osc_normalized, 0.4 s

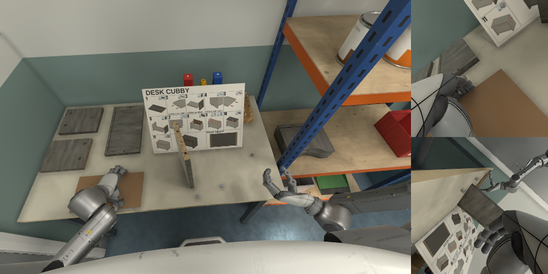R 389 -293 925, 99 16 5, -16 99 -2, 45, tips 14 20 134, 25 82 136, 6 81 135, -11 82 131. L 416 319 802, 0 0 -100, -100 -1 0, 104, tips 6 36 117, 24 -129 124, 5 -132 122, -12 -128 122. Base. Head -5 56. Camera 123 -7 1589, 56 -5 -83, -9 -100 0

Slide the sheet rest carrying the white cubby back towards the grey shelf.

[0.001, -0.002, -0.001, 0.000, 0.000, 0.000, 0.13, 0.000, 0.000, 0.000, 0.000, 0.000, 0.000, 0.000, 0.000, 0.000, 0.000, 0.000, 0.000, -0.013, -0.381, 0.000, 0.000, 0.000, 0.000, -1.00, 0.000, 0.006, -0.004, 0.003, -0.010, -0.003, 0.008, -0.005, 0.000, 0.000, 0.000, 0.000, 0.000, 0.000, 0.000, 0.000, 0.000]
